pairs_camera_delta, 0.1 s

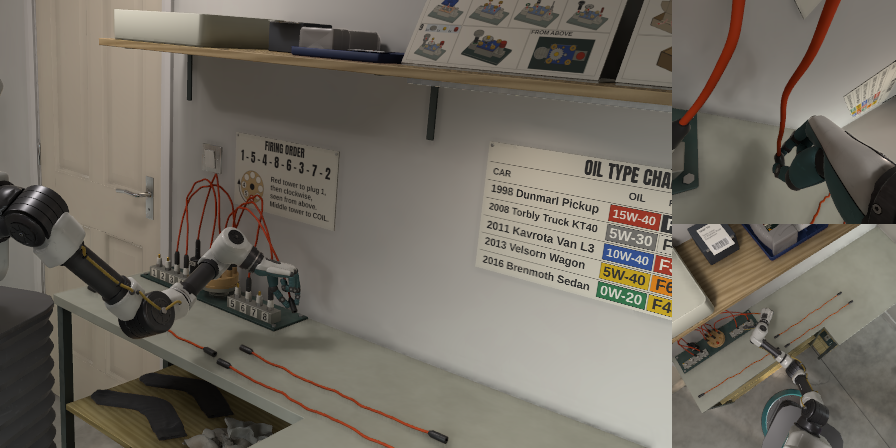R -115 203 1936, 29 94 15, 95 -31 10, 3, tips 15 34 124, 16 58 126, 7 45 63, -10 43 56, -22 42 51. Base. Camera 1595, 6 -97 -25

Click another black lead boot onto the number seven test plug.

position x=-21 y=-9 z=+9 rotation rx=+7.7 ry=+5.7 rz=+2.1 grip=-3 thumb thumb_x=+2 thumb_y=+18 thumb_z=-6 index index_x=+3 index_y=-17 index_z=-7 middle middle_x=+0 middle_y=+0 middle_z=+0 ring ring_x=+0 ring_y=+0 ring_z=+0 little little_x=+0 little_y=+0 little_z=+0 | base forward=+0 left=+0 turn_left=+0.0
